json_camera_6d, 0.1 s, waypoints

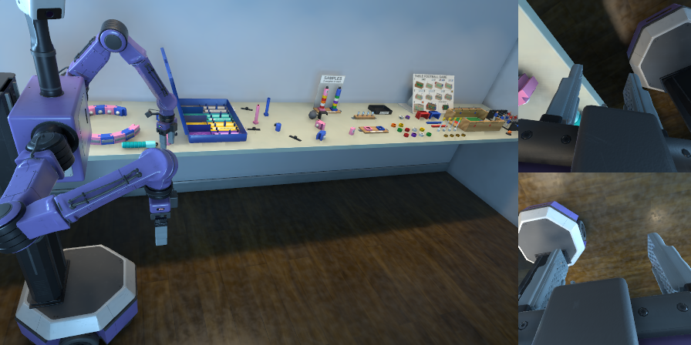R -273 151 937, -14 82 56, 30 58 -76, 94. L -431 -137 1594, -14 82 56, -37 48 -79, 49. Base. Camera 937, 14 -82 -56
{"right": {"position": [-0.273, 0.151, 0.937], "rotation": [0.944, -0.056, 0.325, 0.297, 0.575, -0.762], "gripper": 0.094}, "left": {"position": [-0.431, -0.137, 1.594], "rotation": [0.917, 0.322, -0.237, -0.373, 0.480, -0.794], "gripper": 0.049}, "base": [0.000, 0.000, 0.000]}

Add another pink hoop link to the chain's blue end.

{"right": {"position": [-0.274, 0.149, 0.938], "rotation": [0.944, -0.057, 0.325, 0.297, 0.574, -0.763], "gripper": 0.094}, "left": {"position": [-0.431, -0.137, 1.594], "rotation": [0.917, 0.321, -0.238, -0.374, 0.479, -0.794], "gripper": 0.049}, "base": [0.003, 0.000, 0.000]}
